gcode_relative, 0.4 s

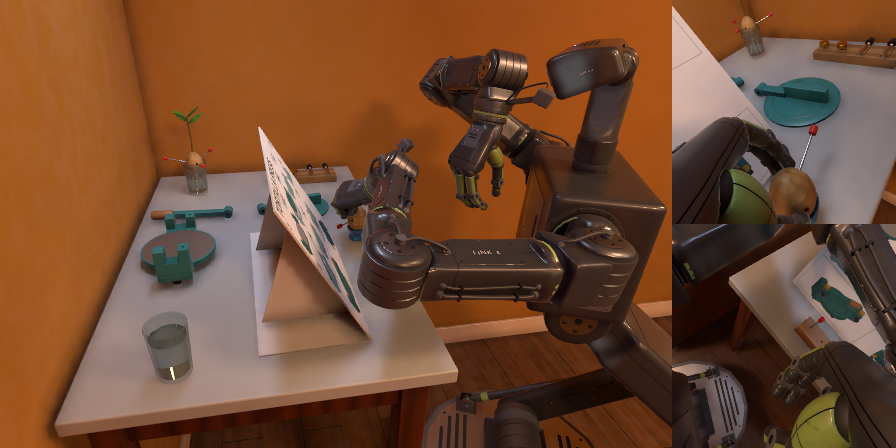R 196 62 192, -35 -20 -91, 67 62 -40, 25, tips 15 27 124, 24 66 125, 7 67 126, -10 40 66, -22 39 60. L 466 -51 63, 0 -41 -91, -98 18 -9, 40, tips 15 -17 124, 24 -71 125, 7 -73 125, -10 -43 56, -22 -42 51. Base. Camera 272 882 547, 22 -85 -47, -97 -26 0

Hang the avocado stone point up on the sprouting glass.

T1 G91 G1 X0.0 Y0.0 Z0.0 A0.0 B0.0 C0.0 S24.6
T2 G91 G1 X-0.2 Y-0.1 Z-5.1 A0.0 B0.0 C0.0 S44.4
T2 M100 (thumb) -1.1 16.5 2.1
T2 M100 (index) 1.3 -10.3 1.8
T2 M100 (middle) 0.1 -9.3 2.6
